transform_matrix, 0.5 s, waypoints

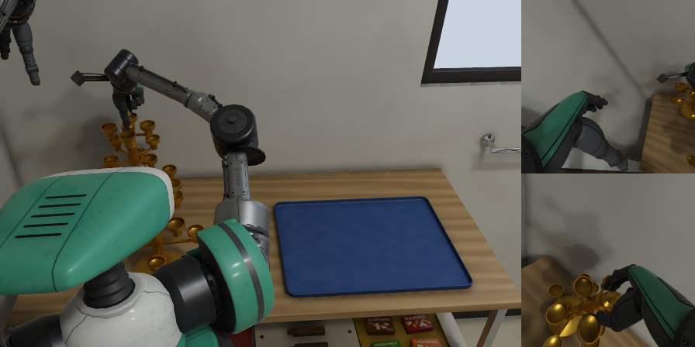R 698 -249 296, 0 -1 -100, 95 -32 0, 40, tips 15 19 125, 24 74 125, 6 75 125, -10 40 66, -21 39 59. L 478 -4 586, 11 3 -99, -95 -28 -12, 96, tips 15 12 123, 21 -106 124, 4 -106 125, -13 -107 122, -28 -104 102. Base. Camera -484 89 967, 68 -44 -58, -54 -84 1
right matrix: 0.322 0.947 0.000 0.698 0.947 -0.322 -0.008 -0.249 -0.008 0.002 -1.000 0.296; gripper: 0.040; thumb: 0.015 0.019 0.125; index: 0.024 0.074 0.125; middle: 0.006 0.075 0.125; ring: -0.010 0.040 0.066; little: -0.021 0.039 0.059
left matrix: 0.285 -0.952 0.111 0.478 -0.959 -0.283 0.034 -0.004 -0.001 -0.116 -0.993 0.586; gripper: 0.096; thumb: 0.015 0.012 0.123; index: 0.021 -0.106 0.124; middle: 0.004 -0.106 0.125; ring: -0.013 -0.107 0.122; little: -0.028 -0.104 0.102
base: 0.000 0.000 0.000

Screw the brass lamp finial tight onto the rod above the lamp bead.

right matrix: -0.043 0.999 -0.005 0.697 0.999 0.043 0.006 -0.251 0.007 -0.005 -1.000 0.296; gripper: 0.031; thumb: 0.015 0.026 0.125; index: 0.024 0.068 0.125; middle: 0.007 0.069 0.125
